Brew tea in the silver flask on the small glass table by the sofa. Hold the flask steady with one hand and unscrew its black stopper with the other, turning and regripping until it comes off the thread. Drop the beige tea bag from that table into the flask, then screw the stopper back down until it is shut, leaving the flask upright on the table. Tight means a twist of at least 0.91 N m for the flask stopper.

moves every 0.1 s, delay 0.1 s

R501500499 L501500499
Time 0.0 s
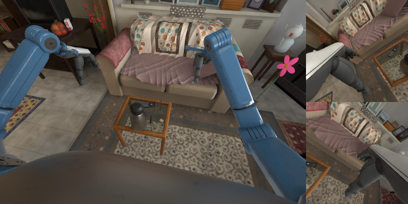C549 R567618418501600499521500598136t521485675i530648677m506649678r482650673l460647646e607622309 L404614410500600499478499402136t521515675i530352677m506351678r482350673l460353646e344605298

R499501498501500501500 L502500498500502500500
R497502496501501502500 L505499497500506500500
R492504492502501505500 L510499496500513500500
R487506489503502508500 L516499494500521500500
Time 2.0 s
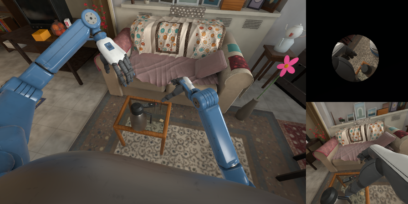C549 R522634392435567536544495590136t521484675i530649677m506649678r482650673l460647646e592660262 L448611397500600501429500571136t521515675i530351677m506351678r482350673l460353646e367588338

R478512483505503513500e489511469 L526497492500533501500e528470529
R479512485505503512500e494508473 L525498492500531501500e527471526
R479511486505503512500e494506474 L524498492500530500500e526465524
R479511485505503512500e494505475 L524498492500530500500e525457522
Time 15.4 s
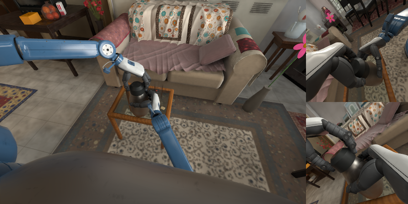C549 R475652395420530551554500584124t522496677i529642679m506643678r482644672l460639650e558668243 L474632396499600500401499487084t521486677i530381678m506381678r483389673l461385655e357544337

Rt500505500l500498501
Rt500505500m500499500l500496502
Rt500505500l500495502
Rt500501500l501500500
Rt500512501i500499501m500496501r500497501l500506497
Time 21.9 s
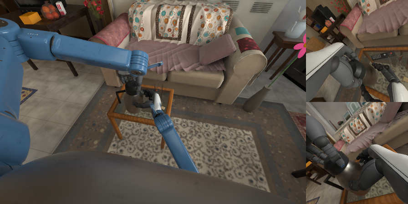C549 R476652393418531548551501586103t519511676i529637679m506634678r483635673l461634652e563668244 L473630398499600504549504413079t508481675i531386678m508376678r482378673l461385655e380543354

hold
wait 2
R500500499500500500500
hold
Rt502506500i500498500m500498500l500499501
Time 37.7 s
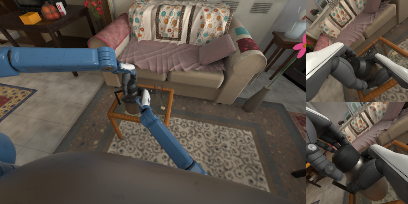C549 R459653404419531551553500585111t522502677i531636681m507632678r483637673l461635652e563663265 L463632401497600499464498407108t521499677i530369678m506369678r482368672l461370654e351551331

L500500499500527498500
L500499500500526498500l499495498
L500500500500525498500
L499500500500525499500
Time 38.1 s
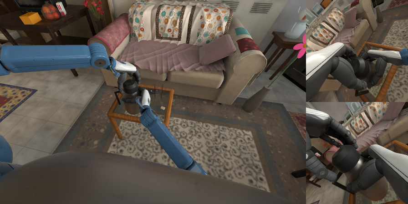C549 R459653404419531551553500585111t522502677i531636681m507632678r483637673l461635652e562663265 L463632400498600500428498430108t521499677i530369678m506369678r482368672l461371654e347549327

Re499500500 L500500500500525499500e504498504
Ri498491501m500487499l501500500 L501500500499525499500
L501500500499526499500e508509510
Re499500500 L501500500499527500500e509519511
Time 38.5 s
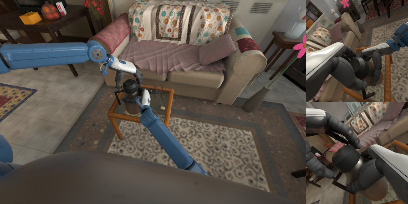C549 R459653404420531551553500585111t522502677i531636681m507632678r483637673l461635652e563663265 L463632401499600501407499462108t521499677i530369678m506369678r482368672l461370654e348549328

L500501499499528500500
L500501499499531500500
L501501500499535500500
L501501500499539501500
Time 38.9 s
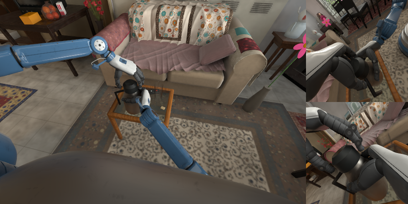C549 R459653404420531551553500585111t522502677i530636680m507632678r483637673l461636651e563663265 L463631401500600501400500506108t521499677i530369678m506369678r482368672l461370654e353555333

L502501499499544501500e538505534
L502501499499546501500
L502500500499542502500e543500533
L501500500499534503500
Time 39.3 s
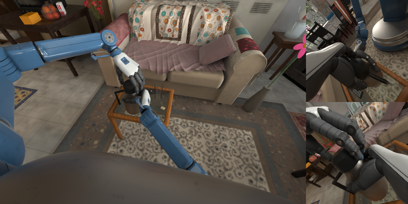C549 R459653404419531551553500585111t522502677i530636681m507632678r483637673l461636651e563663264 L463632400502600501429500570108t521499677i530369678m506369678r482368672l461370654e370559348

L501500499499523502500
L501500499499513502500
R500506499l499498501 L501501500500505502500
hold
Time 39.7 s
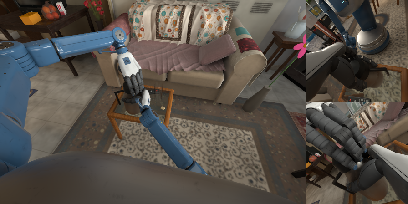C549 R459653404420531551553500585111t522502677i530636681m507632678r483637673l461636651e562663264 L463632400501600500453500589108t521499677i530369678m506369678r482368672l461370654e376559352

Rl499501500 L501500499500500501500
hold
Lt500498500i500502500m500503500r500503500l500504501
R501506499 Lt500495500i500504500m500505500r500505500l500506501
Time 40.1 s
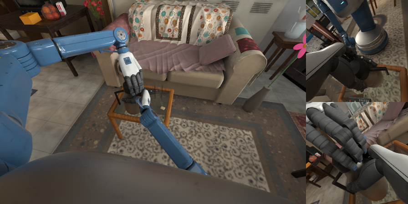C549 R459653404419531551553500585111t522502677i530636680m507632678r483637673l460637651e562663265 L463632400500600501454500589108t521499677i530369678m506369678r482368672l461370654e377559353

Rl501498501 Li500504500r500505500
Lt500495500i500504500m500505500r500505500
Lt500496500i500504500m500505500r500505500
Lt500496500i500504500m500505500r500505500
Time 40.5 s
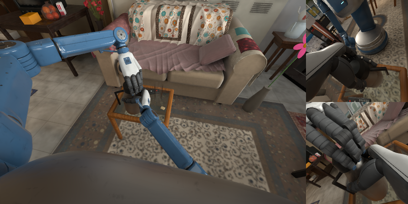C549 R459653404420531551553500585111t522502677i530636681m507632678r483637673l461637651e563663264 L463632400500600500454500589099t521494677i530373678m506375678r482374672l463381657e377559353

Lt500496500i500505500m500505500r500505500l498491497
Lt500495500i500505500m499505500r500505500
Lt499500500i500505500m499505500r500505500
Lt500501500i500505500m500500499r500505500
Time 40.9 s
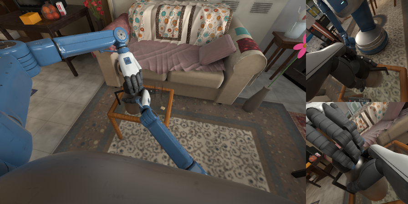C549 R459653404420531551553500585111t522501677i530636681m507632678r483637673l461637651e563663264 L463632400500600500454500589089t521490677i530379678m506381678r482380672l462378656e377559353

Ri499492501l501497501 Li500505500r500505500
R500506499 Lt500496500i500501500m500501500
Lt501483500i500507500m500506500
Rm500489499r501495500l500496502 Lt501470498i500514499m500509499l499495499
Lt502465496i499518498m500510498l499496499
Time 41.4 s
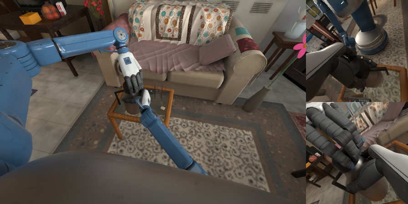C549 R459653404420531551553500585111t522501677i530635681m507631678r483636673l461637651e563663265 L463632400500600500454500589086t521489677i530382678m506381678r482386672l462377656e377559353

L501501499
Lt502465495i499520498m500512498r500502500
Rt493532499m500488499r500494501l501499501
hold
L501501498500497500500
Rt493532500l500497501 L502500498500490500500
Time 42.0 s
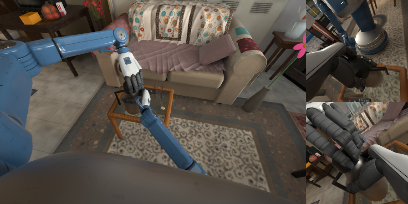C549 R459653404420531551553500585111t522501677i530635681m507631678r483636673l461636651e563663264 L463632401500600501454500589083t522487677i530383678m505382678r482388672l461373655e377559353

L502500498500480500500e486498491
Re500500502 L502500498500466500500
L503500498501456499500e463498473
L503500498501453499500
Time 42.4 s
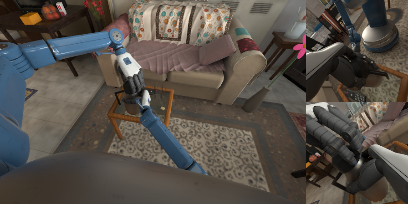C549 R459654404420531551553499585111t522500676i530634681m506630678r483635674l461636651e563663265 L463632400499600500430499571083t522487677i530383678m505382678r482388672l461373655e370559348

L503500499501454498500e465493470
L504500499501459498500
L504500499502465498500
L504500500502467499500
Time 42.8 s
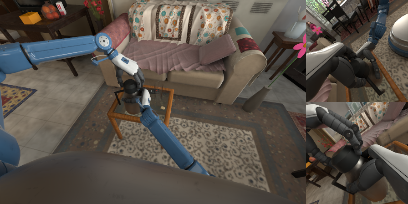C549 R460653404420531551553499585111t523500676i530634681m507630678r483635674l461636651e564663266 L464631400498600499401499512083t522488677i530384678m505383678r482388672l461373655e356555336

L503500500501469499500e486492485
L503500500501472499500
Rt492534500i499494501m500490499r501496500l501497501 L503500500502474499500
L503500500502474500500
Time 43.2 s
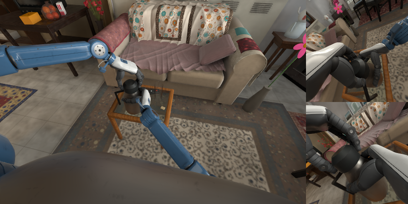C549 R460653404420531551553499585111t523500676i530634681m507630678r483635674l461636651e564663266 L465631400499600499408499461083t521488677i530384678m505383678r482388672l461373655e349553329

L504500501501474500500
Re494501498 L504500501501474500500e499510499
Re493501498 L503500501501473500500e501519500
L503500501501472500500e503523503
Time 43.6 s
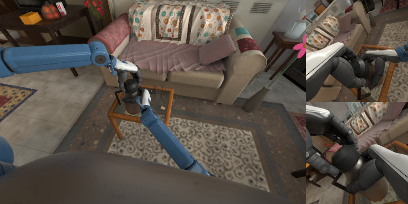C549 R460653404420531551553500585111t522500676i530634681m507631678r483636673l461636651e564663266 L465631401499600499426499432083t521489677i530384678m505383678r482388672l461373655e348554328

L503499502501469500500e509526508
L503499503501464500500
L503499503501461500500
L502499503501461501500
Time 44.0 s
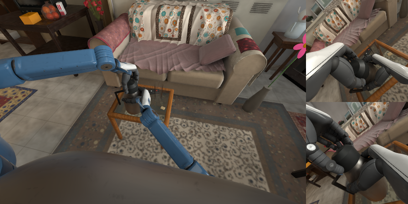C549 R460653404420531551553500585111t523500676i530634681m507631678r483636673l461636651e564663265 L465631401500600498466499406083t520488677i530384678m505383678r482388672l461373655e351564330

L502499503501465502500
L502497502501474502500e526502524
L502494502501485501500
Rt491534500i499495501r500495500 L502491502500494501500
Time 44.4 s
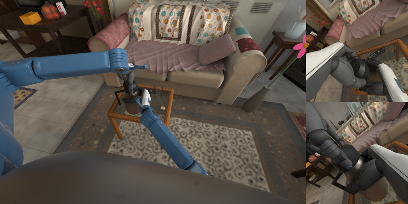C549 R460653404420531551553500585111t523500676i530634681m507631678r483636673l461636651e563663265 L465631402501600499516499401083t520488677i530384678m505383678r482388672l461373655e360567340

L501491500
L500491499
L500493499500500501500
L500496500
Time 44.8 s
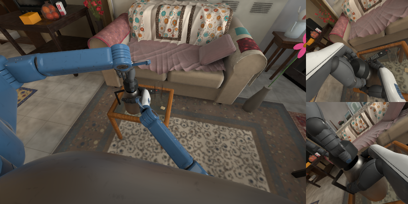C549 R459653404420531551553499585110t522501677i530634681m507631678r483636673l461636651e563663265 L465627403500600499522499402083t521488677i530384678m505382678r482388672l461373655e362566341

hold
hold
hold
hold
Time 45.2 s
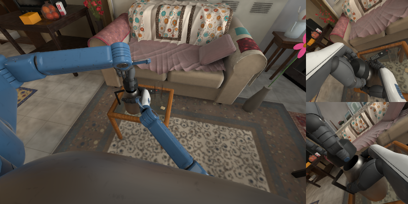C549 R459653404420531551553499585110t522501677i530634681m507631678r483636673l461636651e563663265 L465626403500600499522499402083t521488677i530384678m505382678r482388672l461373655e362565342

hold
hold
Rt490533499m501489499r501494501 L500500500
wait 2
R500505499t493529500i499497500m500490499r500495500 L501494499
R500504499t495513501i499498500m500496500r500498500l500498501 L500487499
Rt500501500i500499500m500501500r500501500l500501500 L496476500
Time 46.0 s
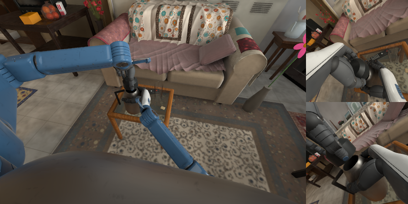C549 R460653404420531551553500585111t523500676i530635681m507631678r483636673l461636651e563663265 L465624403500600499522499402083t521488677i530384678m505382678r482388672l461373655e362565342

R499504498t500500501i500501500 L488470501
R499504498t500501500m500501500r500501500l500502499 L472474505e479484483
Rt499501500m500501500r500501500 L457485509
Rt499500500m500502500r500502500l499503499 L448493511
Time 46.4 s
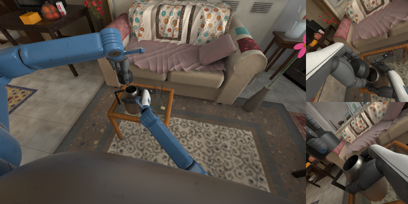C549 R459653404420531551554500584116t524497676i531636681m507633678r483637673l462637651e563663265 L456613405499600500522500402083t521488677i530384678m505382678r482388672l461373655e358560338

Rt498495500i500502499m500507500r500506500l499506497 L446496511
Rt498492501i499508498m499513500r500510500l498510495 L446496511
Rt498490499i499512497m499514500r499510499l499509495 L447496510e476492467
R504501496t498489497i499515496l499505497e504499501 L449497510
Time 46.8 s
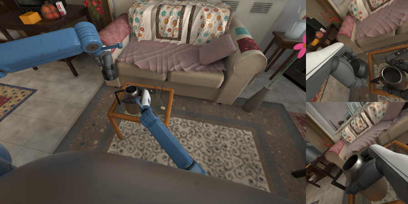C549 R459654404420531551553500585135t522487676i530642679m506646678r483647673l460647646e563663264 L430611411500600499521499402083t521488677i530384678m505382678r482388672l461373655e342557319

R509498494t498492496i500508497e509501499 L451496509
R517495489t499497499i500501499l500501499e517503496 L458498508
R524490484t500502501e524501493 L466496507
R531489480t501505502i500503499e531501489 L478498504
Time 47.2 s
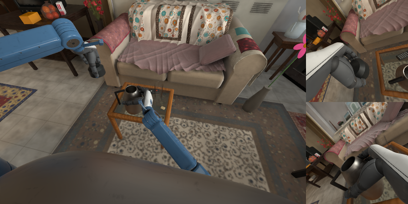C549 R466652399420531551554500584136t521481674i530643678m506649678r482650673l461643648e570664261 L412610415500600499521499402083t521488677i530384678m505382678r482388672l461373655e335555308

R534487479t501503501e534500488 L487499502
R535487478e536499488 L494500500
R533488478e535497488
R528489481e531496490
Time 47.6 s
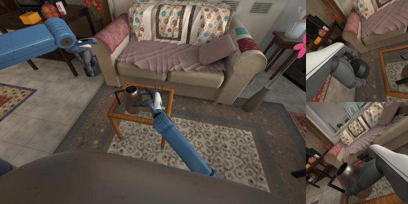C549 R479647391420531551554500584136t521485675i530646678m506649678r482650673l462642648e581664256 L408610416500600499522499402083t521488677i530384678m505382678r482388672l461373655e334555306

R523491485e525496493
R516495490
R510497494
R504499497
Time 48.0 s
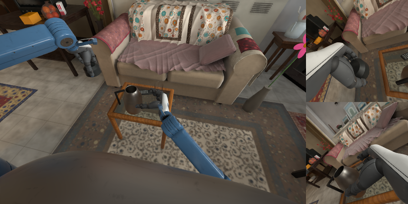C549 R488643386420531551554500584136t522485675i530646678m506649678r482650673l462642648e591663251 L408610416500600499522499402083t521488677i530384678m505382678r482388672l461373655e334555306

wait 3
R501500499
hold
Ri499503499m500493500r500499500
Ri497503499m499464494r500475501l498499500
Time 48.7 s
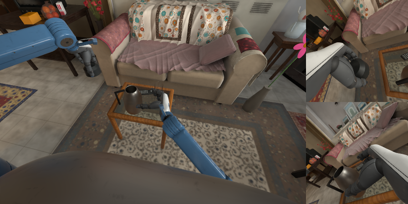C549 R488643385420531551554500584136t522485675i530646678m506649678r482650673l462642648e592663250 L408610416500600499522499402083t521488677i530384678m505382678r482388672l461373655e334555306

Ri494502498m501429468r501433485l503456506
Ri494501499m503426436r503413443l508420480
Ri495501499m503456443r503441429l509423441
Rr503478446l506464433
